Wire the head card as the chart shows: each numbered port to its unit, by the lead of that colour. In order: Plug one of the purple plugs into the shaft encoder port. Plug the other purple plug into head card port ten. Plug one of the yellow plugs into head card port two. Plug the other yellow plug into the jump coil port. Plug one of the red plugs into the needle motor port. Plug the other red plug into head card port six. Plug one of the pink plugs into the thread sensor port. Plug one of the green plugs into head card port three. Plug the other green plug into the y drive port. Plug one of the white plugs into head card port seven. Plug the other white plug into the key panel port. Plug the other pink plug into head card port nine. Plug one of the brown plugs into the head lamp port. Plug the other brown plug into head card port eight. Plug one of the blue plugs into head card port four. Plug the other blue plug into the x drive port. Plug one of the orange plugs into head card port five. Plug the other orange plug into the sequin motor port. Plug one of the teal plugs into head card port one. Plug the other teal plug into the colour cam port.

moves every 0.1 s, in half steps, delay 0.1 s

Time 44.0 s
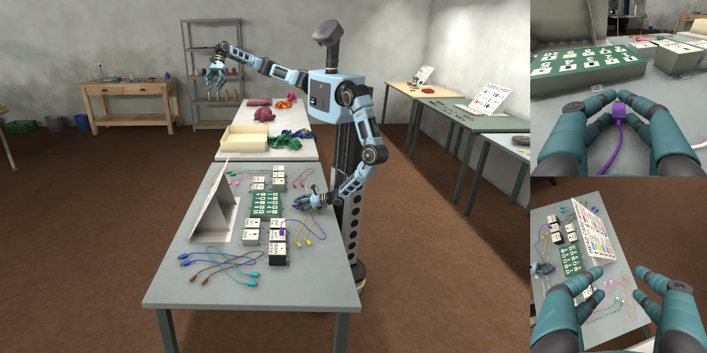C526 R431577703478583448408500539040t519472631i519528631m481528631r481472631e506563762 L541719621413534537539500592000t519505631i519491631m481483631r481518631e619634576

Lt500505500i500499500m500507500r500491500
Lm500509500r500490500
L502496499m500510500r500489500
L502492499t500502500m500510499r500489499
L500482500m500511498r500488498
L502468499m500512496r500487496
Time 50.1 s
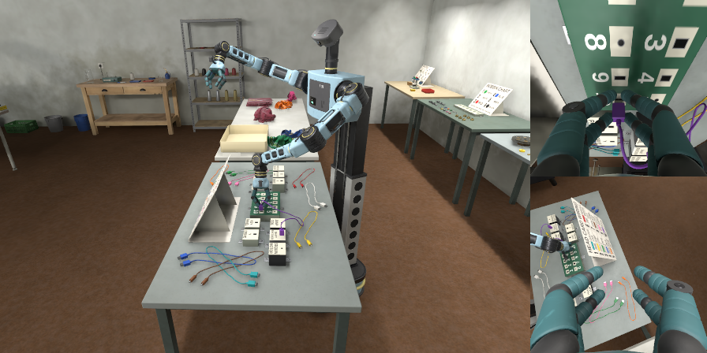C526 R431577704478583448408500539040t519472631i519528631m481528631r481472631e506563763 L493707600499595468600500495005t519510631i519490631m481486632r481515632e554618586

L504506500502500499500
L504506498512500498500
L503504496526500498500
L503502494535500498500
L502502495539500497500
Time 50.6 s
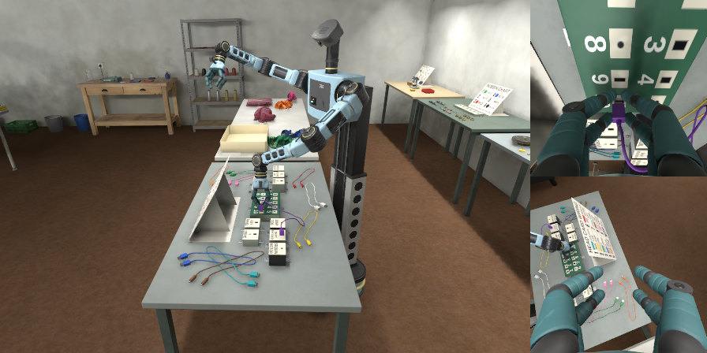C526 R431577704478583448408500539040t519472631i519528631m481528631r481472631e506563763 L493707600499596472600499495005t519510631i519490631m481486632r481515632e554618585

L502504495530500498500
hold
L503508501509500500500
L503508501
hold
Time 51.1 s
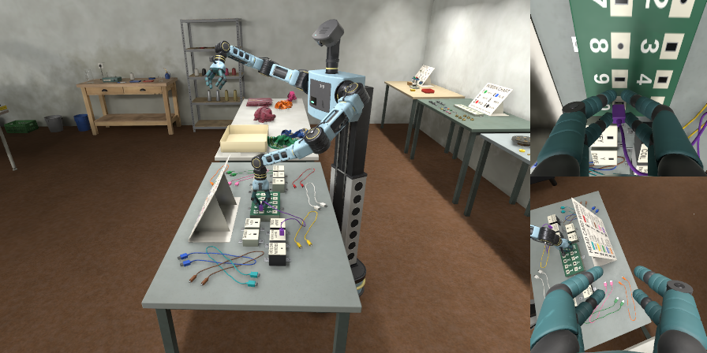C526 R431577703478583448408500539040t519472631i519528631m481528631r481472631e506563762 L493707600500599488600500495005t519510631i519490631m481486632r481515632e557618581

hold
L503500501
L503492501502500499500
L504482503491500500500
L505474504479500502500
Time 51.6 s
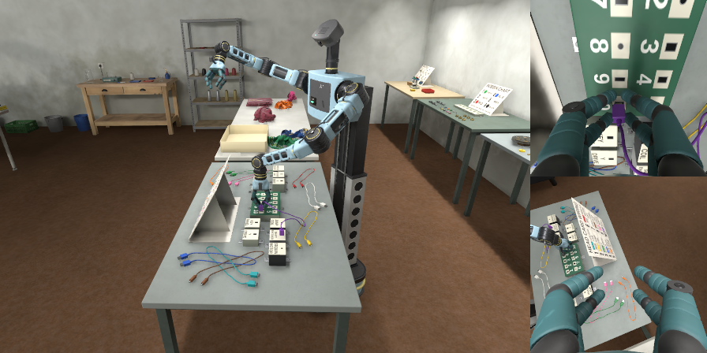C526 R431577703478583448408500539040t519472631i519528631m481528631r481472631e506563762 L493706600500599488600500495005t519510631i519490631m481486632r481515632e557618580

L507466505470500502500
L507466505468500503500
L506474503474500502500
L503486501
hold
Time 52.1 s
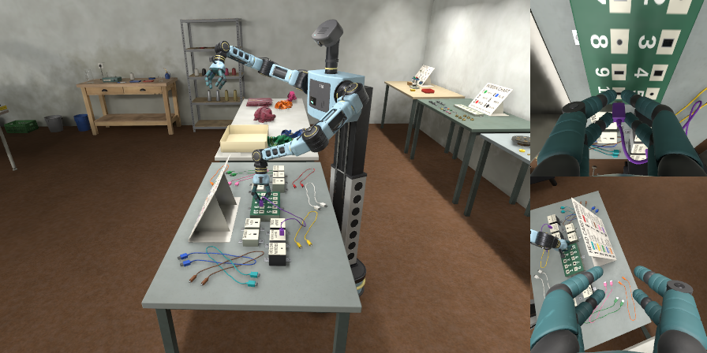C526 R431577704478583448408500539040t519472631i519528631m481528631r481472631e506563763 L493701600498596471600500495005t519510631i519490631m481486632r481515632e555616581

hold
hold
hold
hold
L503510496501500497500
L503520494502500495500
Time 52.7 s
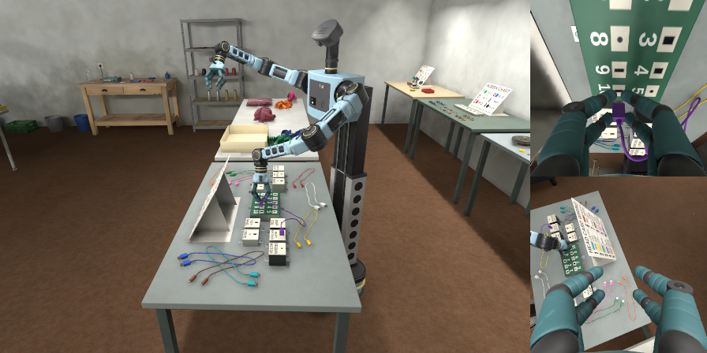C526 R431577704478583448408500539040t519472631i519528631m481528631r481472631e506563763 L493700600498595469600500495005t519510631i519490631m481486632r481515632e554616582

L503530494
L503532496
L504526500
L504518498
L504512500
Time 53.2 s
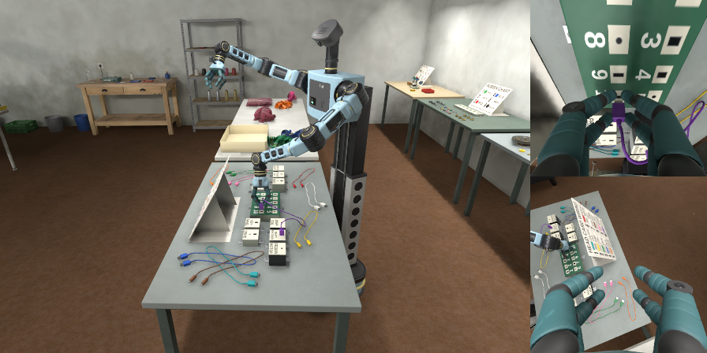C526 R431577704478583448408500539040t519472631i519528631m481528631r481472631e506563763 L493706600501595469600497495005t519510631i519490631m481486632r481515632e553617585

L502508499
L503508501
L504506503
L503504501511500499500
L504500498524500499500e513506482
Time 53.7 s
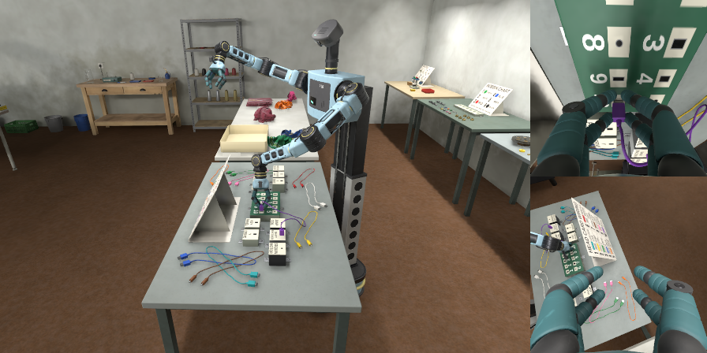C526 R431577704478583448408500539040t519472631i519528631m481528631r481472631e506563763 L493708600501595469600498495005t519510631i519490631m481486632r481515632e553618587

L503498494533500498500
L503498494536500499500
L503500496527500500500
hold
hold
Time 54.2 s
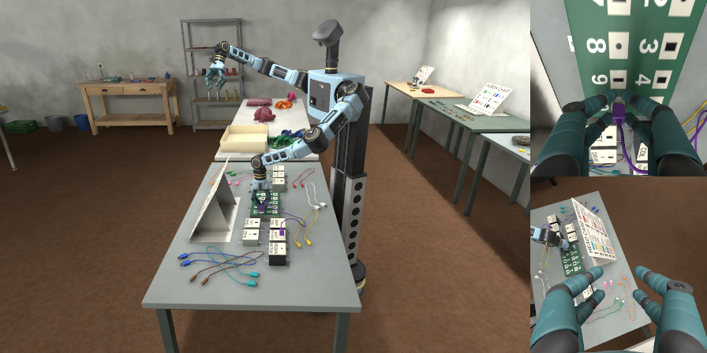C526 R431577703478583448408500539040t519472631i519528631m481528631r481472631e506563763 L493707600501599486600498495005t519510631i519490631m481486632r481515632e556618582

hold
hold
hold
L504506500
L504510500
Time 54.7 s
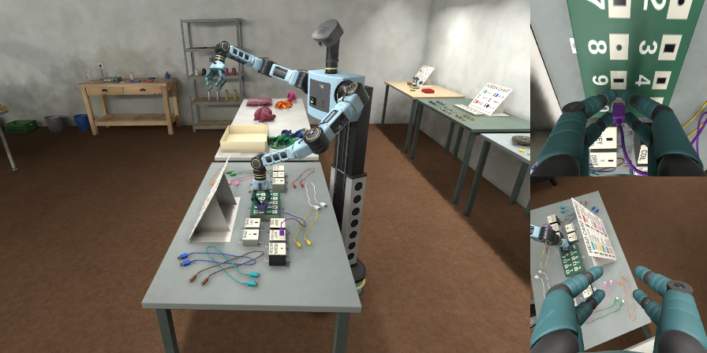C526 R431577704478583448408500539040t519472631i519528631m481528631r481472631e506563763 L493707600502599489600498495005t519510631i519490631m481486632r481515632e557618581

L504514503
L504518503
L504520503
L505522502
hold
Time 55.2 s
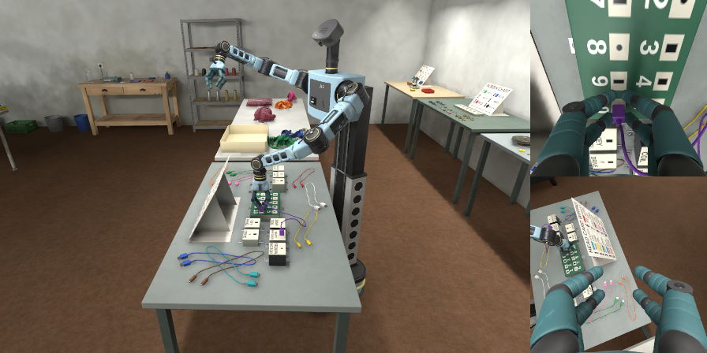C526 R431577704478583448408500539040t519472631i519528631m481528631r481472631e506563763 L493708600502599488600498495005t519510631i519490631m481486632r481515632e556619582

L504514500
hold
hold
L504506498
L504500498
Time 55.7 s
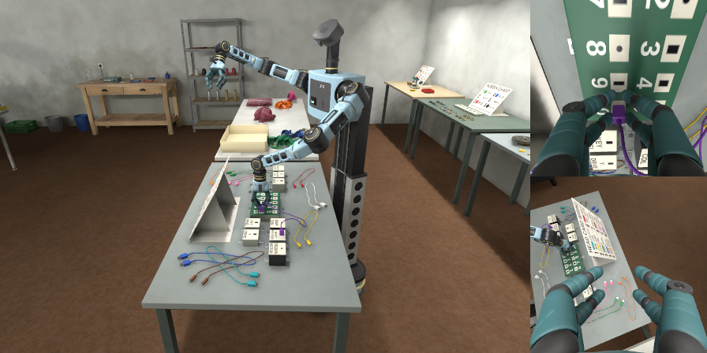C526 R431577704478583448408500539040t519472631i519528631m481528631r481472631e506563762 L493709600501599488600498495005t519510631i519490631m481486632r481515632e556619583

L504496498
hold
hold
hold
L504502500
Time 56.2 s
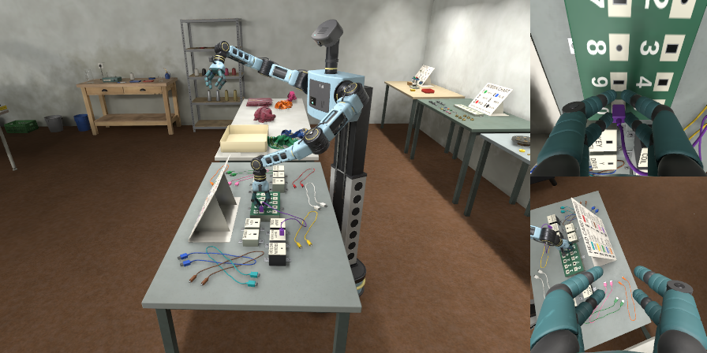C526 R430577703478583448408500539040t519472631i519528631m481528631r481472631e506563763 L493708600502599489600498495005t519510631i519490631m481486632r481515632e557619582

L503506501t500506500i500494500m500533478r500466477
L503508501t500518500i500482500m500522484r500477483
Lm500519485r500480485
Lm500516488r500482487
Lm500514490r500484490
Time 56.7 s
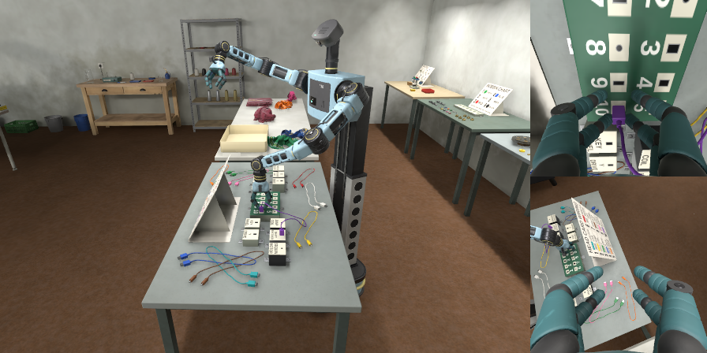C526 R431577704478583448408500539040t519472631i519528631m481528631r481472631e506563763 L493709600502599489600498495034t519526631i519476632m481485629r481516629e556619583

Lm500512493r500486492
Lm500510495r500489494
Lm500508496r500491495
Lm500506498r500493497
Lm500504499r500495498
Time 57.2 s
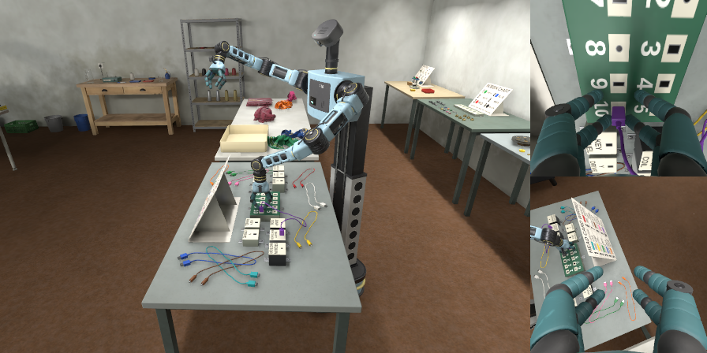C526 R431577703478583448408500539040t519472631i519528631m481528631r481472631e506563763 L493710600502599489600498495040t519528631i519472631m481484627r481516627e556619583

Lm500502500r500497500
Lm500500501r500499501
Lm500498501r500502501
Lm500497502r500504502
Lm500495502r500505502
Lm500492502r500508502
L504498498m500492502r500508502
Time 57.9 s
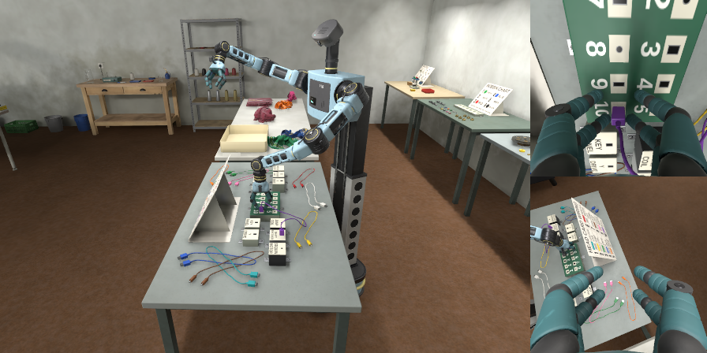C526 R431577704478583448408500539040t519472631i519528631m481528631r481472631e506563763 L493710600502599489600498495040t519528631i519472631m481481629r481519629e556619583

Lr500507501
Lm500496501
Lm500498500
hold
hold
L504470500501500502500
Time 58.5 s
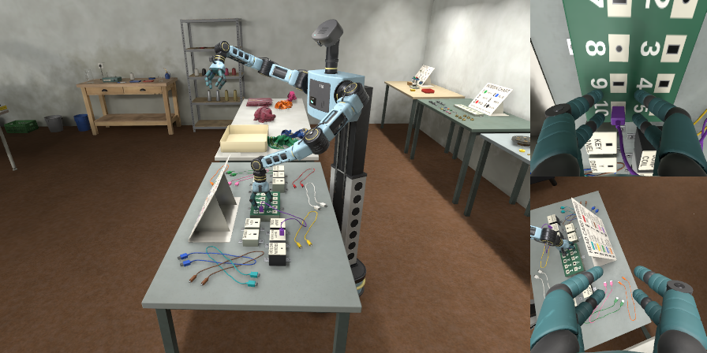C526 R431577704478583448408500539040t519472631i519528631m481528631r481472631e506563763 L493709600502599489600498495040t519528631i519472631m481472631r481528631e557619582

L504436498503500505500
L503390496509500504500
L504360491514500502500
L504340482520496499500
L504332473520494499500e522446434
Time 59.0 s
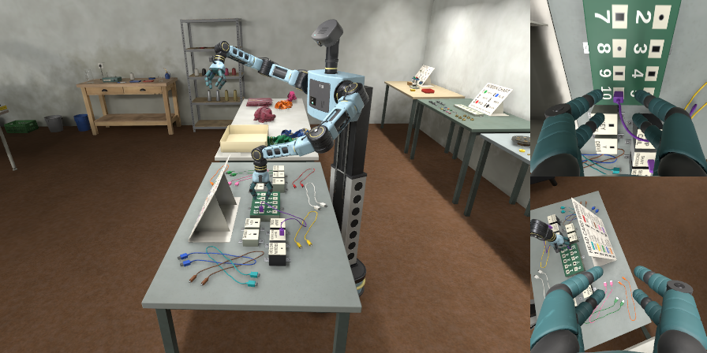C526 R431577703478583448408500539040t519472631i519528631m481528631r481472631e506563763 L493692600499600494600501495040t519528631i519472631m481472631r481528631e559614573

L505332461517490498500
L505334454512488498500
L507336449510486497500
L507338444510484497500
L506346434515474499500
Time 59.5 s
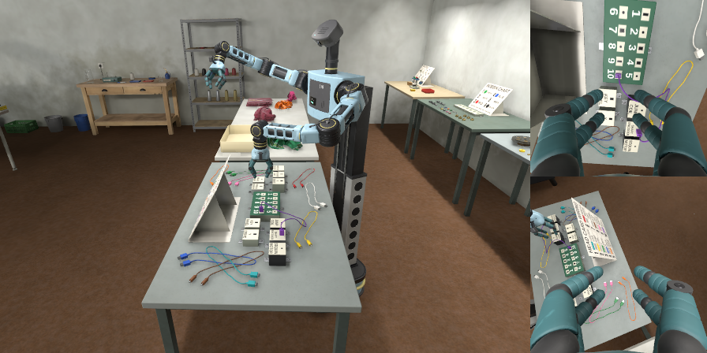C526 R431577703478583448408500539040t519472631i519528631m481528631r481472631e506563763 L494659592499600504600501503040t519528631i519472631m481472631r481528631e565602560

L506362420521462501500
L506400409527446504500
L506440400531432507500
L509472396533424512500
L510488393532420515500
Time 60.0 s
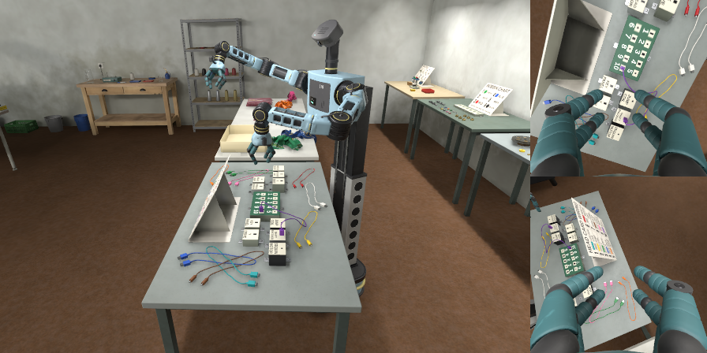C526 R431577704478583448408500539040t519472631i519528631m481528631r481472631e506563763 L494636576492598519594500535040t519528631i519472631m481472631r481528631e572594552

L511492395531420520500
L512486397527422522500
L513454400524428524500
L514418407518438522500
L513378421512454519500
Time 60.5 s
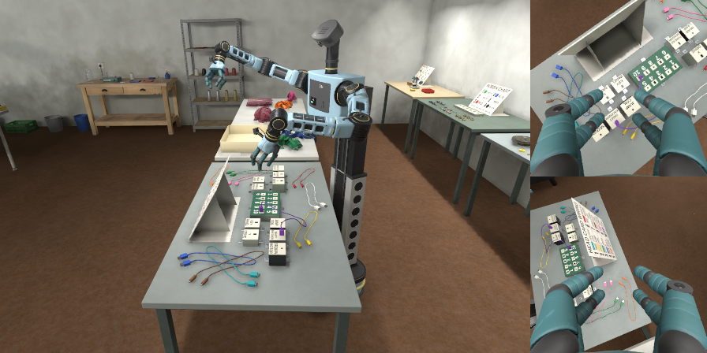C526 R431577703478583448408500539040t519472631i519528631m481528631r481472631e506563763 L495632555466590527562500579040t519528631i519472631m481472631r481528631e589593546

L510356438506470512500
L508342451505482509500
L507338458504486507500
L506336459504488507500
L508340460503488505500
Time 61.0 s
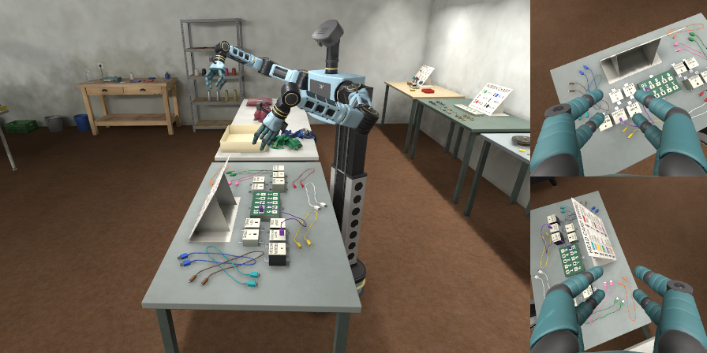C526 R431577703478583448408500539040t519472631i519528631m481528631r481472631e506563763 L497602542453585524545499590040t519528631i519472631m481472631r481528631e593586544

L509360466503490505500
L508388473
L505430484499496503500
L503464494
L502488499
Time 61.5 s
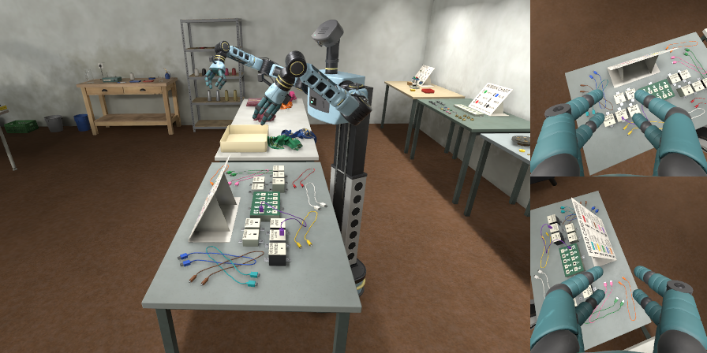C526 R431577703478583448408500539040t519472631i519528631m481528631r481472631e506563763 L498578536449583523540499592040t519528631i519472631m481472631r481528631e585576546

hold
hold
hold
B501502500
B505510500
B510521500
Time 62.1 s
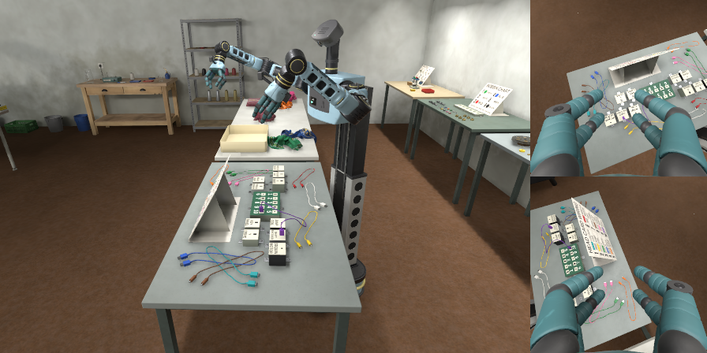C526 R431577703478583448408500539040t519472631i519528631m481528631r481472631e506563762 L498577535449583522539500592040t519528631i519472631m481472631r481528631e585576545

B515532500
B519542500
B523550500
B526557499
B528560499
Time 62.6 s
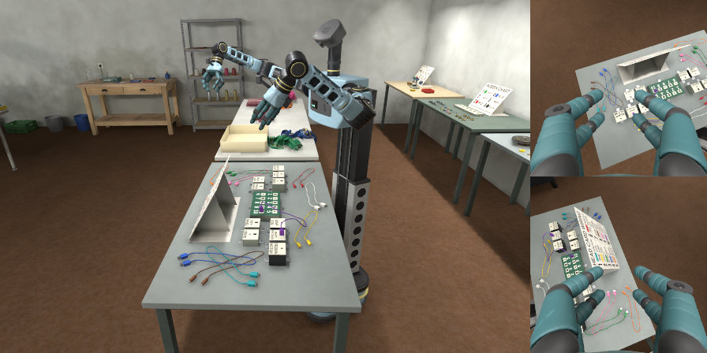C526 R429577680478583449408500539040t519472631i519528631m481528631r481472631e505563743 L496577513449583522539500592040t519528631i519472631m481472631r481528631e583576527

B528562500
B528562500
B527560500
B526555500
B522548500
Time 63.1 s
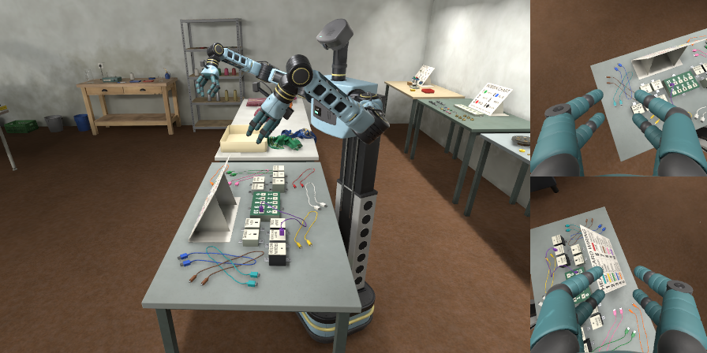C526 R428577646478583449408500539040t519472631i519528631m481528631r481472631e504563709 L495577479449583522540500592040t519528631i519472631m481472631r481528631e582576492

B518539499
B513529499
B509519500
hold
hold
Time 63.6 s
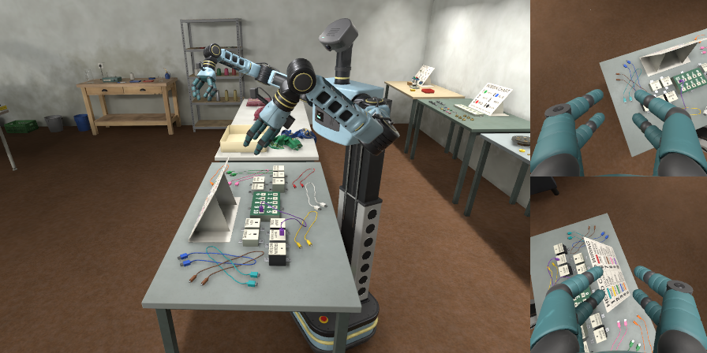C526 R427577628478583449408500539040t519472631i519528631m481528631r481472631e503563689 L494577460449583522540500592040t519528631i519472631m481472631r481528631e581576471

hold
hold
hold
hold
hold
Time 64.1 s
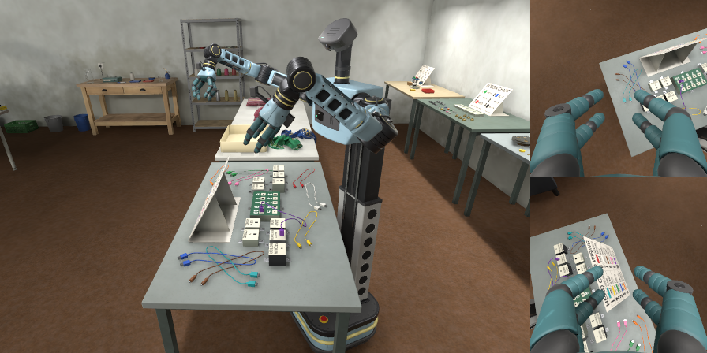C526 R427577630478583448408500539040t519472631i519528631m481528631r481472631e502563688 L494577462449583522540500592040t519528631i519472631m481472631r481528631e581576471

hold
hold
hold
hold
hold
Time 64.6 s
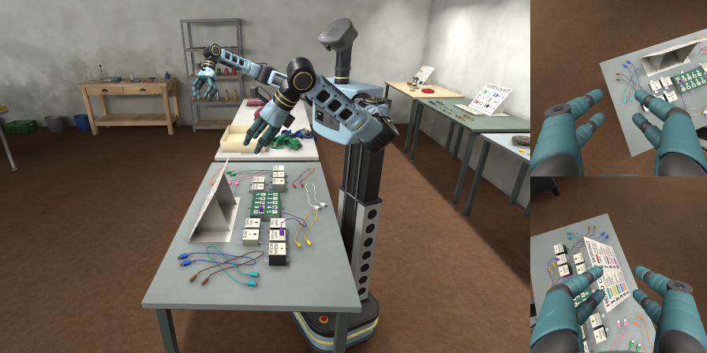C526 R427577629478583448408500539040t519472631i519528631m481528631r481472631e502563688 L494577461449583522540500592040t519528631i519472631m481472631r481528631e581576471

hold
R509530491498498501500
R515564485496496502500
R526608480495494503500
R532638479495492503500
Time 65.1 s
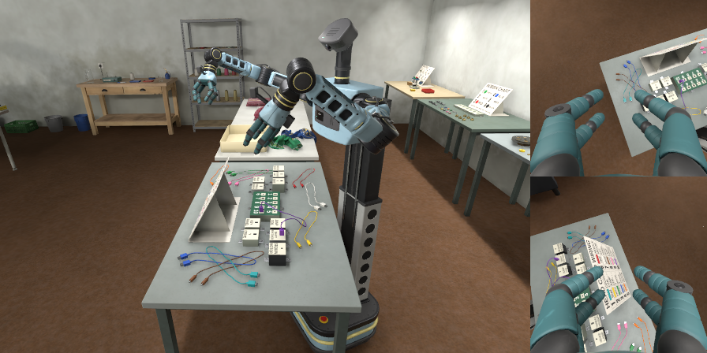C526 R428583627478582448408500538040t519472631i519528631m481528631r481472631e503565690 L494577461449583522540500592040t519528631i519472631m481472631r481528631e581576471

R537658476492492502500
R539666475492492502500
R542668473492492502500
R548664470490490503500e517534520
R567644456488488504500
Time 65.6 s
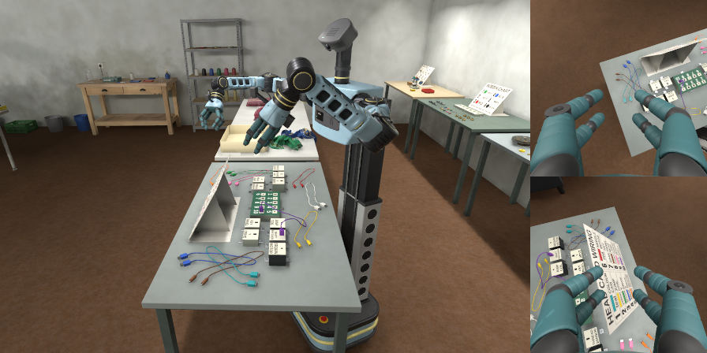C526 R435615622480580443406500533040t519472631i519528631m481528631r481472631e509575697 L494577461449583522540500592040t519528631i519472631m481472631r481528631e581576471

R592616438486484503500
R617574421484480504500
R633536408482476505500
R642512401479474504500
R645502397479474502500
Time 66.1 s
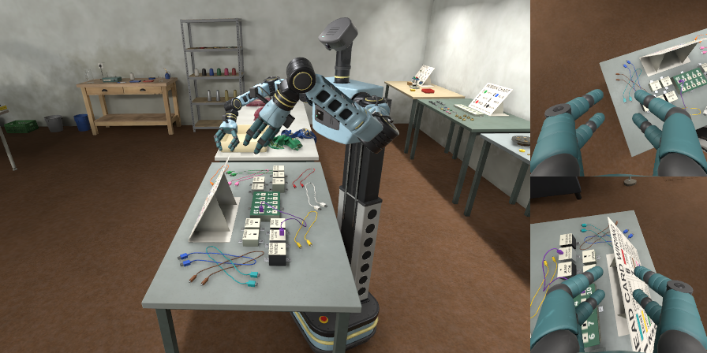C526 R455634608485573433402499521040t519472631i519528631m481528631r481472631e513580701 L494577461449583522540500592040t519528631i519472631m481472631r481528631e581575471

R645500397480474501500
R644498395480474501500e479506486
R644498395480474501500e468506474
R642496396479474499500e458508463
R645496397479472499500e449510454
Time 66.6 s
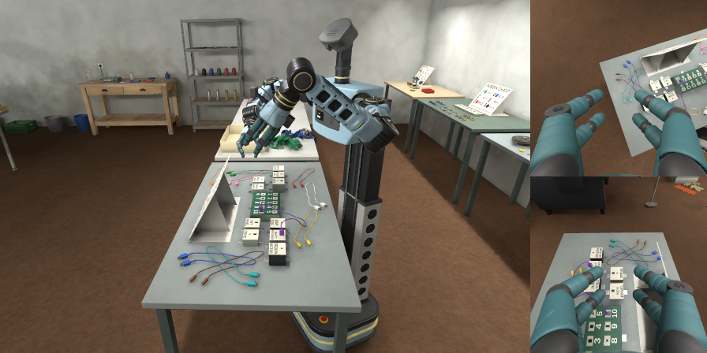C526 R484634587496563423400499504040t519472631i519528631m481528631r481472631e512581700 L494577461449583522540500592040t519528631i519472631m481472631r481528631e581576471

R645498397478472498500
R645498397478472498500
R645500397480474497500
R645500397480474497500
R641508399480474497500
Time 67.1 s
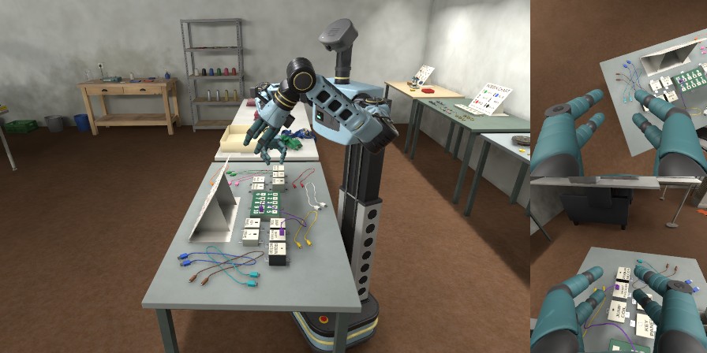C526 R513634565512552416401500486040t519472631i519528631m481528631r481472631e501586688 L494577461449583522540500592040t519528631i519472631m481472631r481528631e580576471

R628538408480478497500
R608576421482480496500
R580618442487486496500
R557648461489490497500t500504500i500496500m500496500r500504500
R540666477492492497500t500507499i500489498m500489498r500511498
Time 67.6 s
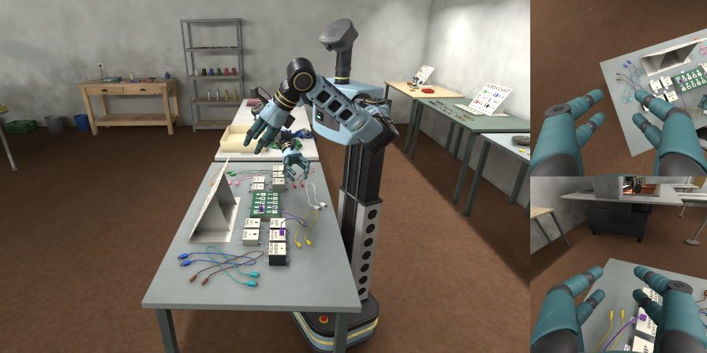C526 R535647548526542413404500471040t519472631i519528631m481528631r481472631e497608669 L494577461449583522540500592040t519528631i519472631m481472631r481528631e580576471

R533672485493494499500t500503500i500496500m500496500r500503500
R530674484493494499500t500508498i500487497m500487497r500513497
R530674484493494499500t500499501i500502501m500502501r500498501
R528676485495494498500i500503501m500503501r500497501
R528670485496494500500t500496501
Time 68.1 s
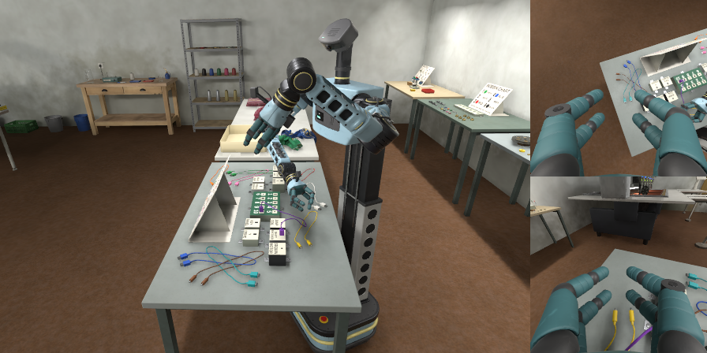C526 R542681544531536412406500467024t519479631i519519630m481519630r481481630e506625659 L494577461449583522540500592040t519528631i519472631m481472631r481528631e580576471

R523650488e557552418
R519618490498498501500e556544430
R511574494498498501500
R506538499
R503512501501500502500
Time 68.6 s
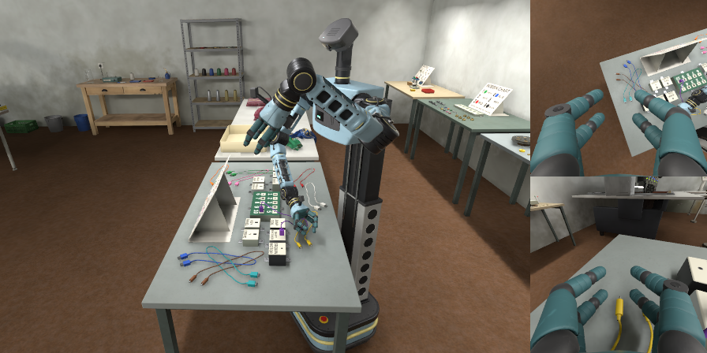C526 R546706541534533412407500464031t519476631i519523631m481523631r481476631e516635644 L494577461449583522540500592040t519528631i519472631m481472631r481528631e581576471

hold
R501500502
hold
R500516504500504500500
R499542507500512500500
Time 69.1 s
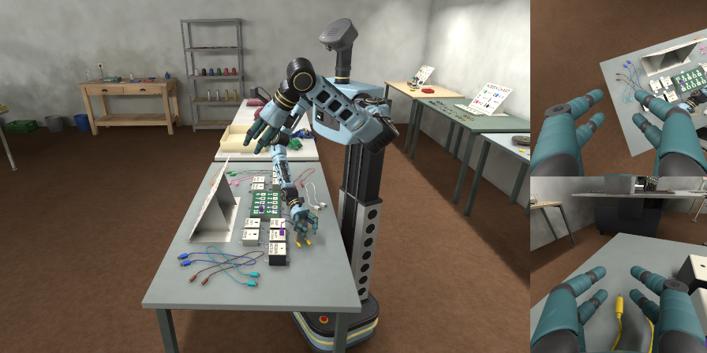C526 R546708541534534412407500464031t519476631i519523631m481523631r481476631e517635643 L494577461449583522540500592040t519528631i519472631m481472631r481528631e580576471

R499560512500514500500
R500558509
R501544506
R500528504
R499516503
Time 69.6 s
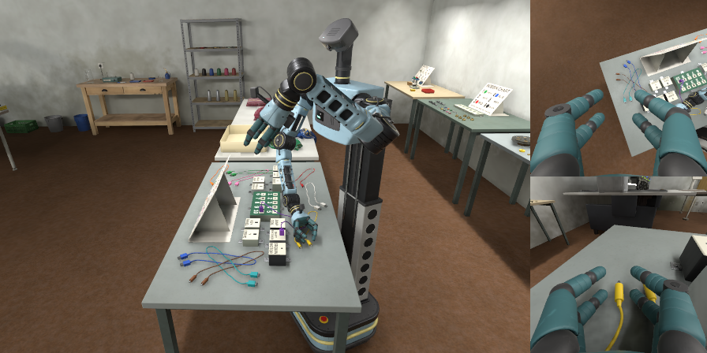C526 R546718542529534410405500470032t519476631i519524631m481524631r481476631e525639640 L494577461449583522540500592040t519528631i519472631m481472631r481528631e580576471

R499508503
hold
hold
Rt500505500i500495500m500495500r500505500
hold
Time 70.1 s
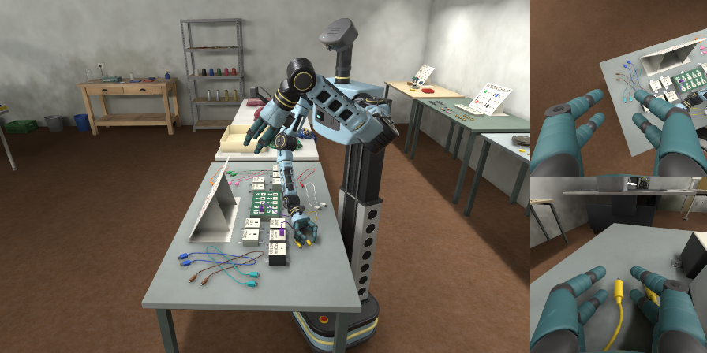C526 R545719542528534410405500470031t519476631i519523631m481524631r481476631e526640638 L494577461449583522540500592040t519528631i519472631m481472631r481528631e580576471

Rt500505500i500494500r500506500
Rt500505500i500494500m500494500r500506500
Rt500505500i500495500m500494500r500506500
R502502504t500505500i500495500m500493500r500506500
Rt500505500i500494500m500493499r500507499
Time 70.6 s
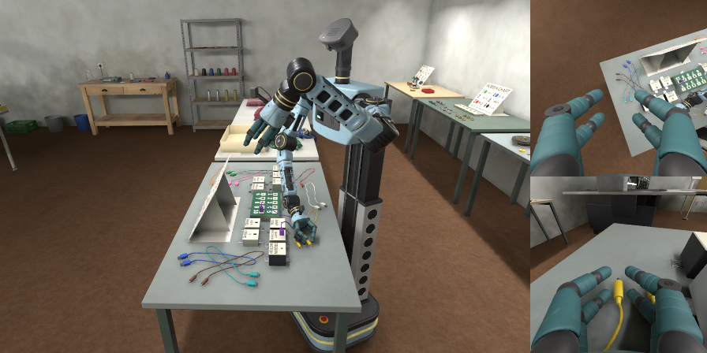C526 R545719542528534410405500470015t519484631i519515631m481519632r481482632e526640638 L494577461449583522540500592040t519528631i519472631m481472631r481528631e580576471

Rt500505500i500495500m500492499r500507499
Rt500505500i500494500m500492499r500507499
Rt500505500i500494500r500506500
Rt500505500i500494500m500498499r500501500
Rt500505500i500494500
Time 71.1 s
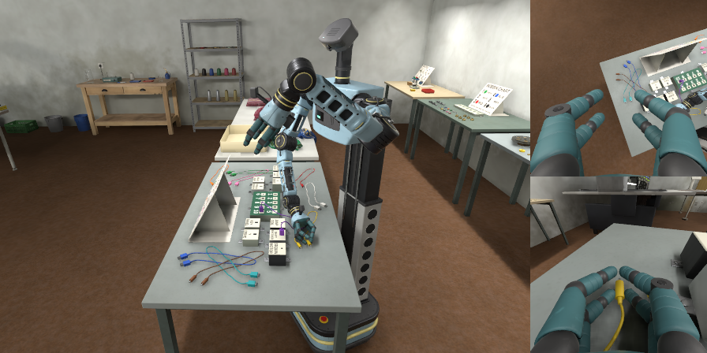C526 R545719542528534410405500470000t519492631i519508631m481515632r481488632e526640638 L494577461449583522540500592040t519528631i519472631m481472631r481528631e580576471

Rt500498500i500503500m500493499r500503499
Rm500492498
Ri500503499m500491498r500504499
Rm500490497
R502498504m500490497
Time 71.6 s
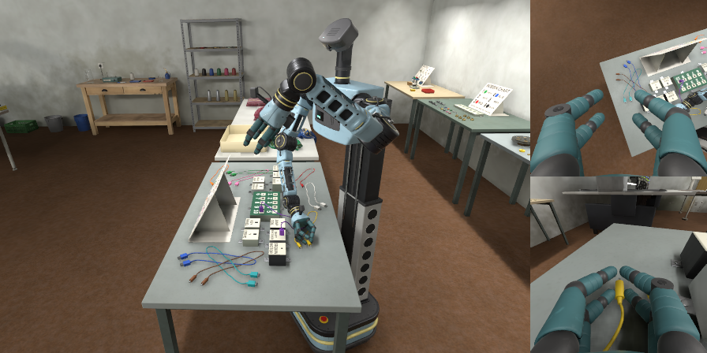C526 R545719542528534410405500470003t519490631i519509631m481515632r481488632e526640638 L494577461449583522540500592040t519528631i519472631m481472631r481528631e580576471

R502494504m500489497r500505498
R502482504m500489497r500506498
R501468502m500489496
R501454502m500489496r500508497
R499442503r500509497
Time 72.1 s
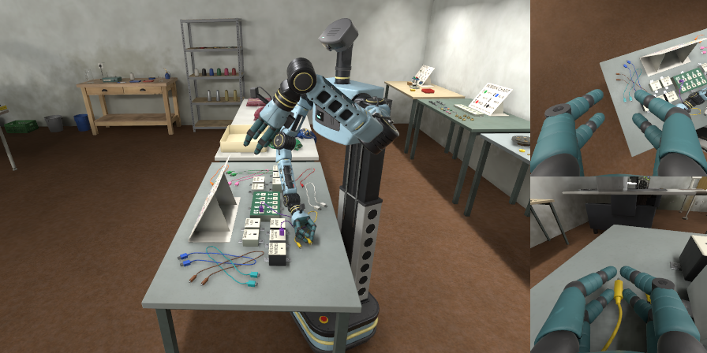C526 R545716542528535411405500470003t519490631i519510631m481512632r481486632e525639641 L494577461449583522540500592040t519528631i519472631m481472631r481528631e580576471

R501446502m500488495r500510496
R502462504r500511496
Rr500512496
hold
R501498502m500487494r500513495
